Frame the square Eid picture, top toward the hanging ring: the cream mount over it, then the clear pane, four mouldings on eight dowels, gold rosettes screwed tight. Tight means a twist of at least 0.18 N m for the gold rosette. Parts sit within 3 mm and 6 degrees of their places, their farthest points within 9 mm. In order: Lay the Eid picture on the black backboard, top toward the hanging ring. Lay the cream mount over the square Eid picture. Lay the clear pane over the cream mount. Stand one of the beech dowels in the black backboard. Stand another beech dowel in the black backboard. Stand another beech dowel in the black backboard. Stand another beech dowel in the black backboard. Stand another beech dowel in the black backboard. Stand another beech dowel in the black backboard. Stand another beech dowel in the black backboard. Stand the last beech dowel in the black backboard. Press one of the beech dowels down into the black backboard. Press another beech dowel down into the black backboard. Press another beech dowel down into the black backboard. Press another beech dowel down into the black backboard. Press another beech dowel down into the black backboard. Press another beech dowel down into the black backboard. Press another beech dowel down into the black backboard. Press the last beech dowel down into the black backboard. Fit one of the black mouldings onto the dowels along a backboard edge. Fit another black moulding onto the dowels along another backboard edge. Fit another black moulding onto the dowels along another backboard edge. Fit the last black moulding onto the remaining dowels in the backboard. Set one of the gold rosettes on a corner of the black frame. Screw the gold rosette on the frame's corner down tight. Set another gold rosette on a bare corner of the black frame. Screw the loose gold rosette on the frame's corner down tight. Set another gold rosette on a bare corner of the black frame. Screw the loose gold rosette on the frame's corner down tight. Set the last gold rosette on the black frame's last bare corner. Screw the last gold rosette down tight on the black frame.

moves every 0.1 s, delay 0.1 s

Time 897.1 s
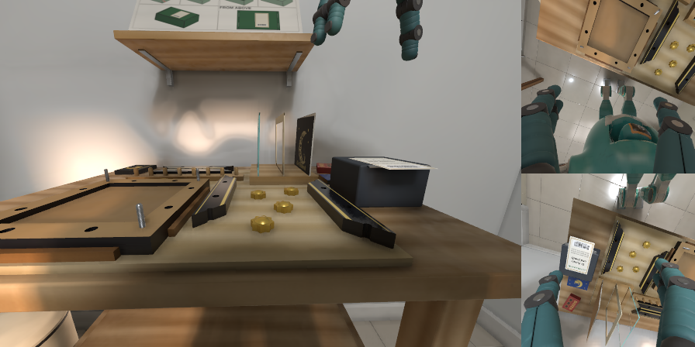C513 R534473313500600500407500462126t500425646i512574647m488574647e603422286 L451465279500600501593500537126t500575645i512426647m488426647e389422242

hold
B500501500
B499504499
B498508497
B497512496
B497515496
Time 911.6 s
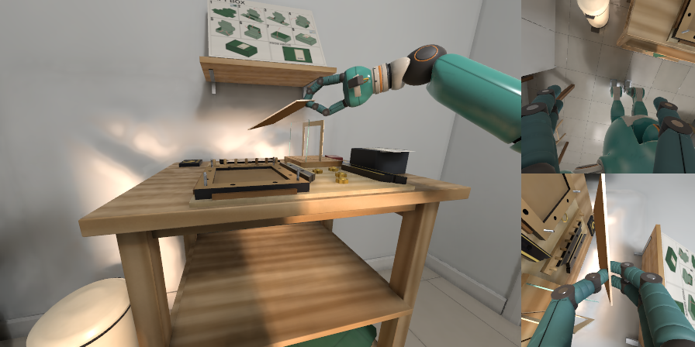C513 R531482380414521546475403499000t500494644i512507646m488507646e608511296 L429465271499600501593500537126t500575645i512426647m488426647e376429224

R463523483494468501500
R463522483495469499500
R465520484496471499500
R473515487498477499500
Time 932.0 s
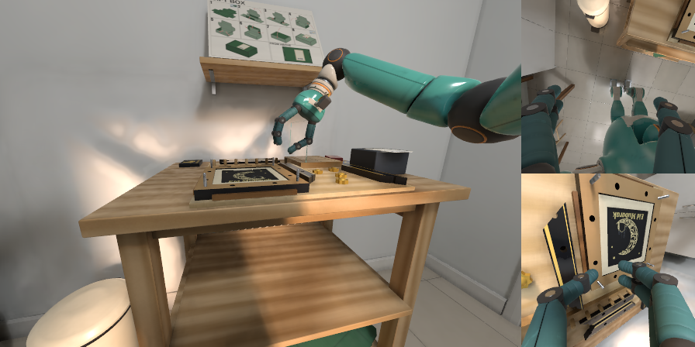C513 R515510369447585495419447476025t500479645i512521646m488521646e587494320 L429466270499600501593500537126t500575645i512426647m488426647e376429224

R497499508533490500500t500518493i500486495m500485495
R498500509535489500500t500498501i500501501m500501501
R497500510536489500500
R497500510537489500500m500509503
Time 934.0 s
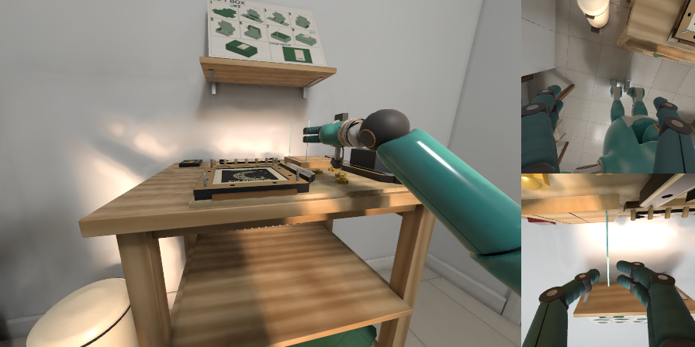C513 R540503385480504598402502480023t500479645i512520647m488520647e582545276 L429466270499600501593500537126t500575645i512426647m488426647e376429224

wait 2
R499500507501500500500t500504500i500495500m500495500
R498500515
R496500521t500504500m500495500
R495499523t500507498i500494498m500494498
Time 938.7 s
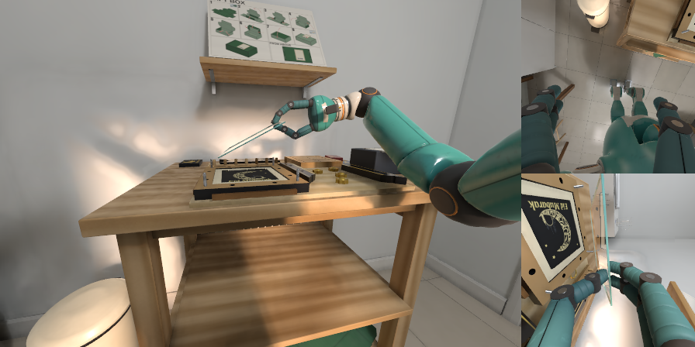C513 R509496370403523493477403496000t500493643i512506646m488506646e575522309 L429465270499600501593500537126t500575645i512426647m488426647e376429224

R495501497498491499500
hold
R500500499500500500500
hold
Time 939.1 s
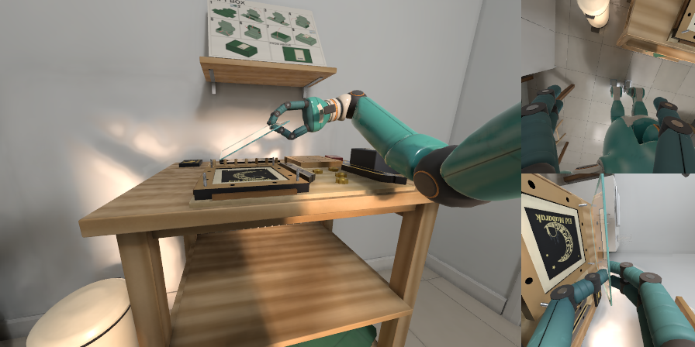C513 R507497368405524481476403495000t500493643i512506646m488506646e572517314 L429465270499600501593500537126t500575645i512426647m488426647e376429224

hold
hold
R499507502503498498500
R498515502506496495500
R498522502506497491500
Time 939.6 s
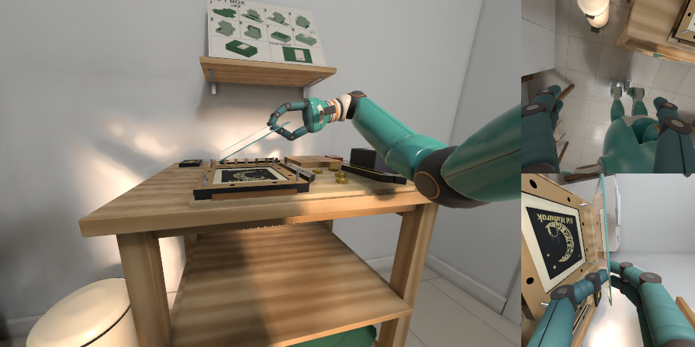C513 R507498368405525481475403493000t500493643i512506646m488506646e572517314 L429465270499600501593500537126t500575645i512426647m488426647e376429224

R499525501504498489500
R500523500503499490500
R500519499502500492500
R501511496
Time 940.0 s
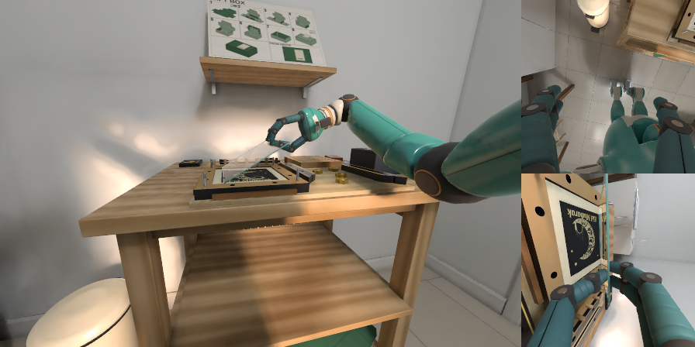C513 R507508369411540479463408486000t500493644i512506646m488505646e573516315 L429465270499600501593500537126t500575645i512426647m488426647e376429224

R501504493
R502501491
R502501491
R502501493
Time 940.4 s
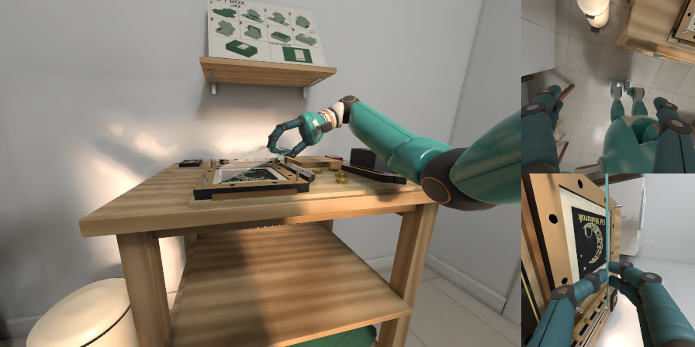C513 R507511366412543480460410485000t500493644i512506646m488505646e574518313 L429465270499600501593500537126t500575645i512426647m488426647e376429224

R502502495
R501503497498500498500
R499504499497501496500
R498504501496502495500
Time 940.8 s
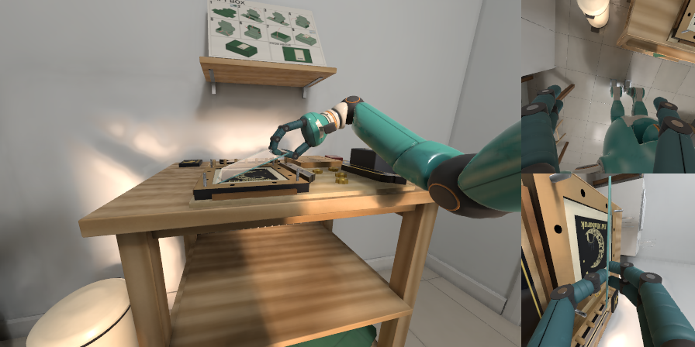C513 R508512364412543480459410486000t500492644i512506646m488504645e576520311 L429465270499600501593500537126t500575645i512426647m488426647e376429224

R497504502496502495500
R495504504499501493500
R493503506502500491500
R493504505503499490500
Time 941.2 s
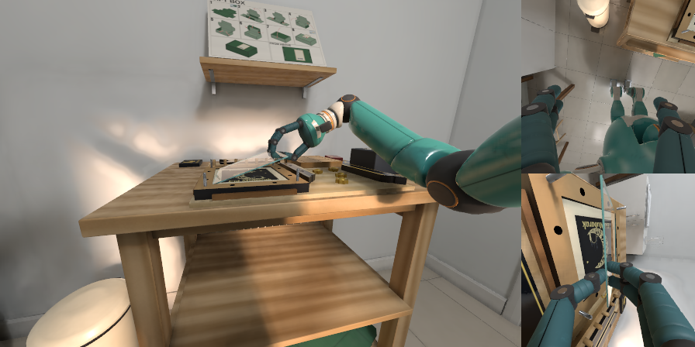C513 R507514365415549480451413491000t500492644i512505646m488505645e575518312 L429465270499600501593500537126t500575645i512426647m488426647e376429224

R495506503503500489500e501488507
R497507501502500489500e506488506
R498508500502500490500e506490505
R498510500501500491500t500534476i500475486m500474484e503494503
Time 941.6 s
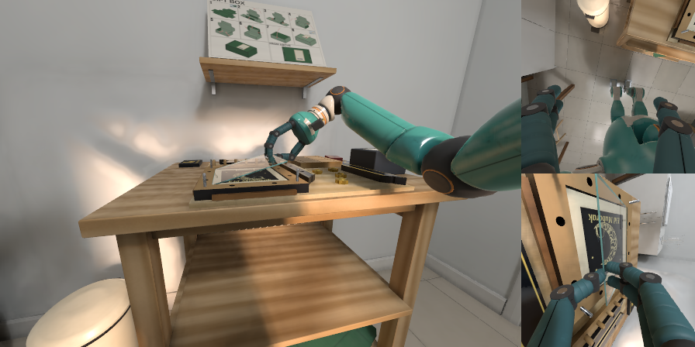C513 R506516366424562482439422487000t500491645i512505645m488505645e576513316 L429465270499600501593500537126t500575645i512426647m488426647e376429224

R499509500501500492500
R498507499
R498505499
Rt500537474i500476487m500475485
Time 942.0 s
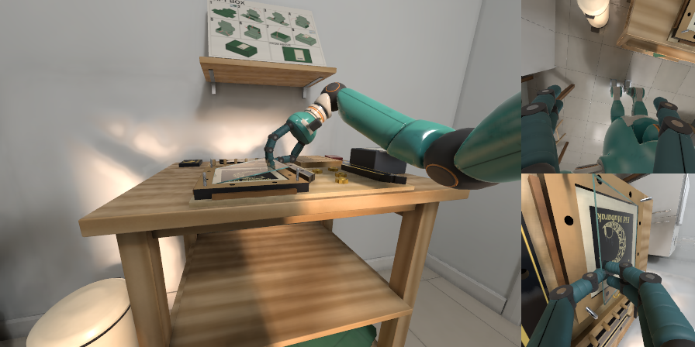C513 R506518367429568483433427485000t500488646i512504645m488505645e577511316 L429465270499600501593500537126t500575645i512426647m488426647e376429224

hold
hold
R495503500502500486500t500521489i500488494m500487493
R493503500504500477500t500499500i500499500m500499500e497472515
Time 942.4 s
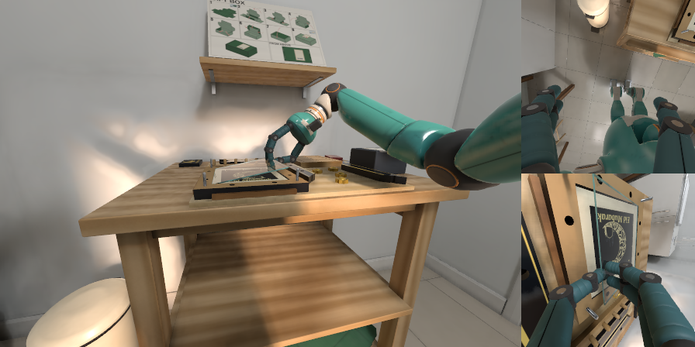C513 R506519367430570483432428486000t500488646i512504645m488505645e577511316 L429465270499600501593500537126t500575645i512426647m488426647e376429224

R493502499504501478500t500500499i500502500m500502500e498472513
R494502499503501484500t500501499i500504501m500504501e497479510
R496501500502500490500t500502498i500505501m500505501e498484507
R498500500501500494500t500500497i500511501m500510501e500488505
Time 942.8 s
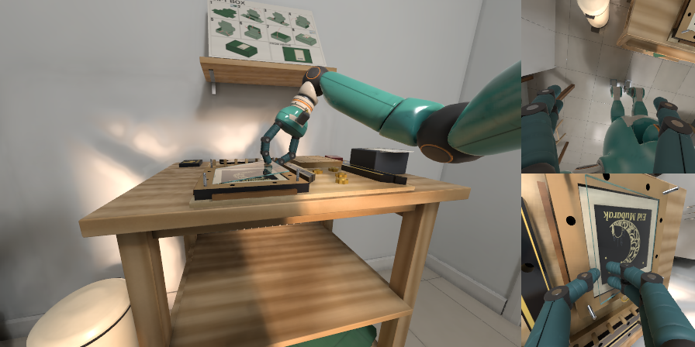C513 R505520366451587488415450482010t500480648i512506645m488507645e576501321 L429465270499600501593500537126t500575645i512426647m488426647e376429224

R499499500501500497500t500495497i500518501m500518502
R501499500t500494497i500518501m500519501
R503499501i500510501m500512501
R505499501i500502500m500503500
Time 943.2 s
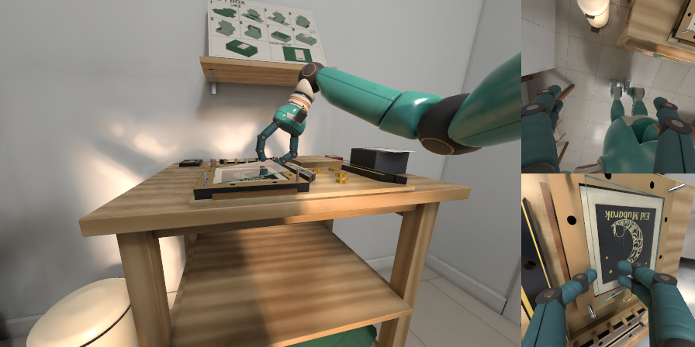C513 R505520367455589489413453482032t500475645i512523646m488524646e576498322 L429465270500600501593500537126t500575645i512426647m488426647e376429224

R506499501i500499500m500498500
R506498501t500502501
R507493501499500501500
R510488502499500503500
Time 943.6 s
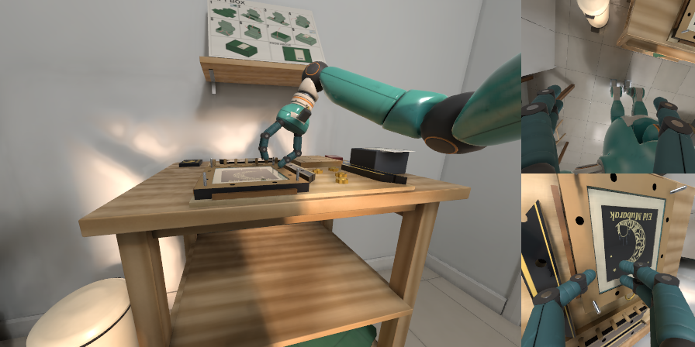C513 R508519367455588488413453482032t500474645i512523646m488524646e578498322 L429465270499600501593500537126t500575645i512426647m488426647e376429224

R512485503500500505500e513491498
R513485502500501505500e517488497
R513485502500501505500e515490497
R512487502500501504500
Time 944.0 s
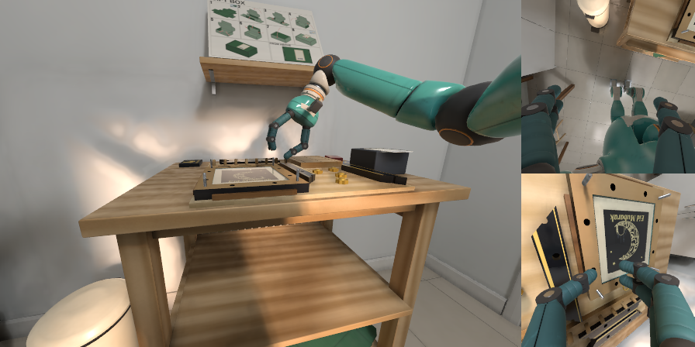C513 R513512368449585489417448483031t500476645i512523646m488523646e583495321 L429466270499600501593500537126t500575645i512426647m488426647e376429224

R508492502
R503497501500500501500
hold
hold
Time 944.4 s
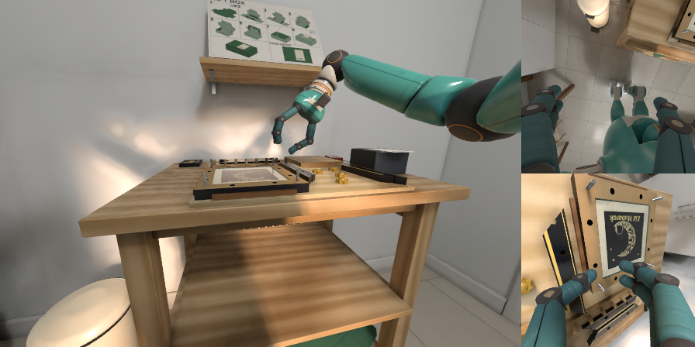C513 R516509369446583489418445483031t500476645i512523646m488523646e586493320 L429466270499600501593500537126t500575645i512426647m488426647e376429224

B501500500
B509499500
B524498499
B539497498
B549497498
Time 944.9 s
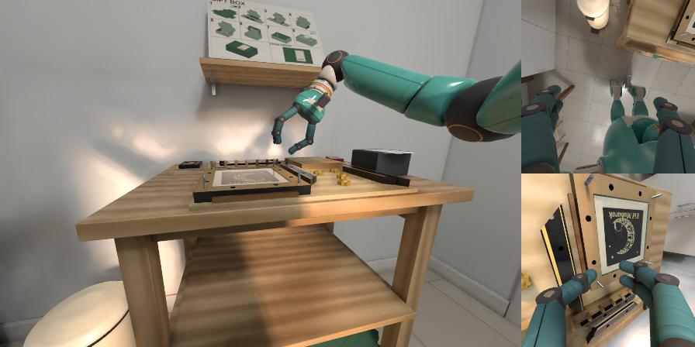C513 R515509369446583489418445483031t500476645i512523646m488523646e585493322 L429465270499600501593500537126t500575645i512426647m488426647e375429225

B551497499
B544497499
B531497499
B515499499
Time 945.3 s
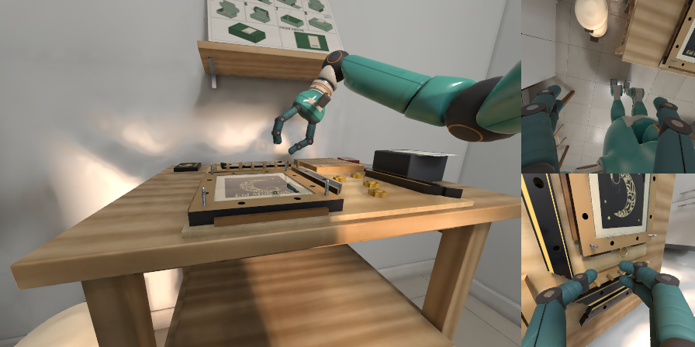C513 R515510369446583489418445484031t500476645i512523646m488523646e586493320 L429466271500600500593500537126t500575645i512426647m488426647e376429223

hold
hold
hold
hold
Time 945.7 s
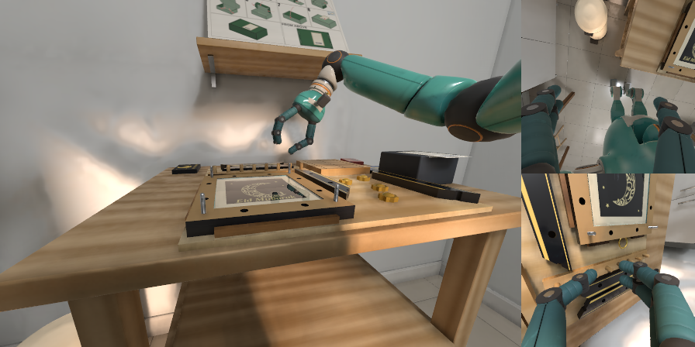C513 R515509369446583489418445483031t500476645i512523646m488523646e586493321 L429465270500600501593500537126t500575645i512426647m488426647e376429224

hold
hold
hold
R503500502499504497500t500505500i500496500m500496500
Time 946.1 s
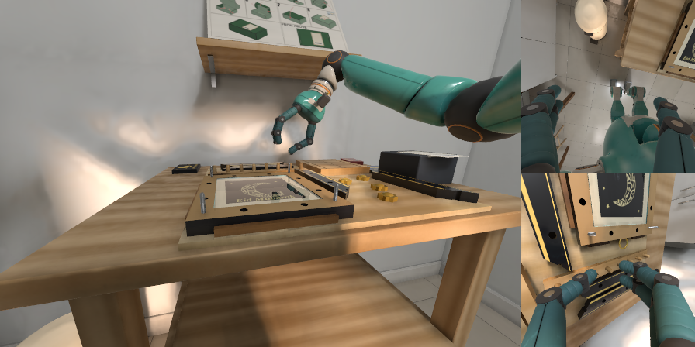C513 R515510369446583489418445483031t500476645i512523646m488523646e586493320 L429465270499600501593500537126t500575645i512426647m488426647e376429224

R506501505499510492500
R510501508498517487500
R514502511497522482500t500503499
R516502514496526479500t500512496i500491498m500491498e496474507
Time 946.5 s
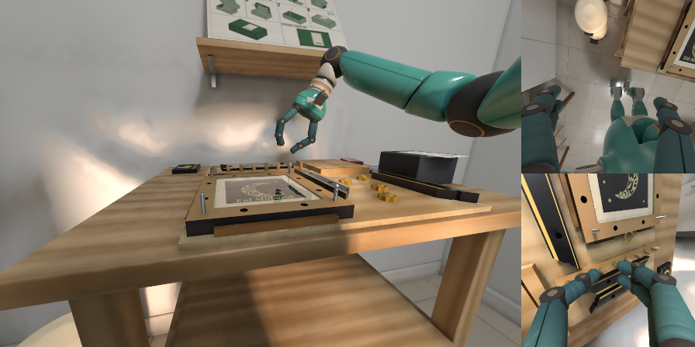C513 R518510371454589494411454497023t500480645i512520646m488520646e586490321 L429465270499600501593500537126t500575645i512426647m488426647e376429224

R517502515496528478500t500503499i500499500m500498500e495467508
R518504515496528478500t500509497i500493498m500493498e489468509
R517508514496527479500t500494502i500503501m500503501e485473508
R512516511497520484500e488483505
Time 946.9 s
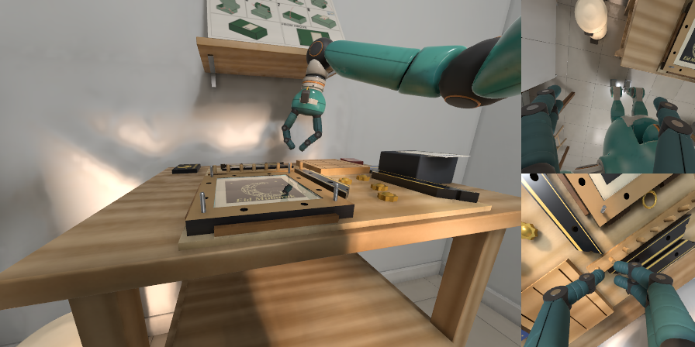C513 R526512377485599501408485536012t500487643i512516645m488515645e583478324 L429465270499600501593500537126t500575645i512426647m488426647e376429224

R507524506498511491500
R503524502499504496500
R501519500t500499501
R500511500
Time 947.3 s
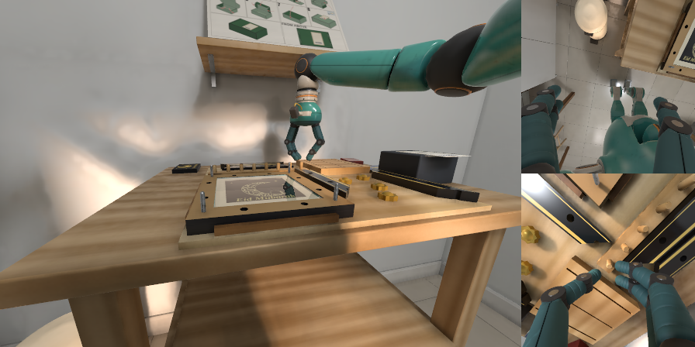C513 R531520380501600499416501554019t500481645i512518646m488518646e579475326 L429465270499600501593500537126t500575645i512426647m488426647e376429224

hold
hold
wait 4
R499502500t500506500i500496501m500496501
R498503500
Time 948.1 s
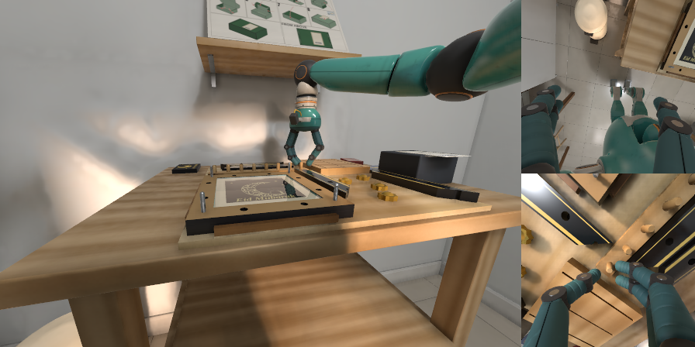C513 R531523380501600500416501554020t500481646i512518646m488518646e579477326 L429465270499600501593500537126t500575645i512426647m488426647e376429224

Rt500506500i500495500m500495500
Rt500506500i500494500m500494500
Rt500506500i500494500m500494500
Rt500506500i500494500m500494500
